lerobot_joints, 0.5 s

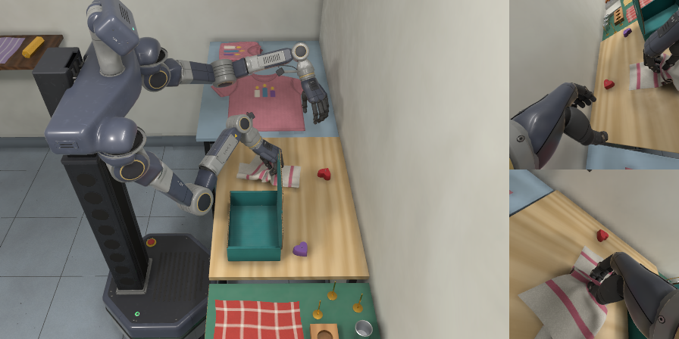R joints -30 37 -29 75 -16 -91 62, 485 109 35, 0 0 -100, 99 -14 0, 0, tips 18 44 121, 21 59 126, 5 58 125, -13 53 122, -28 55 109. L joints 34 71 -44 41 80 -86 -68, 642 274 151, 4 -6 -100, -44 90 -7, 67, tips 15 -6 125, 21 -88 126, 4 -87 126, -12 -88 121, -28 -90 109. Torso joints 548. Base. Camera 427 -1057 1178, 0 71 -70, 100 -1 -1
{"right_j1.pos": -29.6, "right_j2.pos": 37.0, "right_j3.pos": -29.3, "right_j4.pos": 74.5, "right_j5.pos": -15.6, "right_j6.pos": -90.5, "right_j7.pos": 61.8, "right_grip.pos": 0, "right_thumb_x.pos": 17.6, "right_thumb_y.pos": 43.9, "right_thumb_z.pos": 120.7, "right_index_x.pos": 21.4, "right_index_y.pos": 59.0, "right_index_z.pos": 125.6, "right_middle_x.pos": 4.6, "right_middle_y.pos": 57.9, "right_middle_z.pos": 124.9, "right_ring_x.pos": -12.6, "right_ring_y.pos": 52.9, "right_ring_z.pos": 122.1, "right_little_x.pos": -27.9, "right_little_y.pos": 55.0, "right_little_z.pos": 109.2, "left_j1.pos": 33.8, "left_j2.pos": 71.0, "left_j3.pos": -43.9, "left_j4.pos": 41.2, "left_j5.pos": 80.1, "left_j6.pos": -85.8, "left_j7.pos": -67.6, "left_grip.pos": 70, "left_thumb_x.pos": 15.0, "left_thumb_y.pos": -5.6, "left_thumb_z.pos": 124.5, "left_index_x.pos": 20.8, "left_index_y.pos": -87.6, "left_index_z.pos": 125.5, "left_middle_x.pos": 3.9, "left_middle_y.pos": -87.2, "left_middle_z.pos": 125.5, "left_ring_x.pos": -12.2, "left_ring_y.pos": -88.1, "left_ring_z.pos": 121.4, "left_little_x.pos": -27.5, "left_little_y.pos": -89.7, "left_little_z.pos": 108.7, "t1.pos": 548.3, "forward.pos": 0.0, "left.pos": 0.0, "turn_left.pos": 0.0}

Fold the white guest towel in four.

{"right_j1.pos": -30.7, "right_j2.pos": 45.0, "right_j3.pos": -27.0, "right_j4.pos": 79.9, "right_j5.pos": -13.6, "right_j6.pos": -102.5, "right_j7.pos": 56.7, "right_grip.pos": 0, "right_thumb_x.pos": 18.6, "right_thumb_y.pos": 64.5, "right_thumb_z.pos": 111.4, "right_index_x.pos": 20.1, "right_index_y.pos": 39.5, "right_index_z.pos": 118.3, "right_middle_x.pos": 4.2, "right_middle_y.pos": 47.9, "right_middle_z.pos": 121.6, "right_ring_x.pos": -12.6, "right_ring_y.pos": 50.9, "right_ring_z.pos": 121.6, "right_little_x.pos": -28.0, "right_little_y.pos": 52.3, "right_little_z.pos": 109.1, "left_j1.pos": 33.8, "left_j2.pos": 70.9, "left_j3.pos": -43.9, "left_j4.pos": 41.2, "left_j5.pos": 80.1, "left_j6.pos": -85.8, "left_j7.pos": -67.6, "left_grip.pos": 70, "left_thumb_x.pos": 15.4, "left_thumb_y.pos": -5.0, "left_thumb_z.pos": 124.4, "left_index_x.pos": 21.2, "left_index_y.pos": -88.4, "left_index_z.pos": 125.2, "left_middle_x.pos": 3.7, "left_middle_y.pos": -87.4, "left_middle_z.pos": 125.6, "left_ring_x.pos": -12.1, "left_ring_y.pos": -88.3, "left_ring_z.pos": 121.2, "left_little_x.pos": -27.3, "left_little_y.pos": -89.4, "left_little_z.pos": 108.9, "t1.pos": 548.4, "forward.pos": -0.1, "left.pos": 0.0, "turn_left.pos": 0.0}
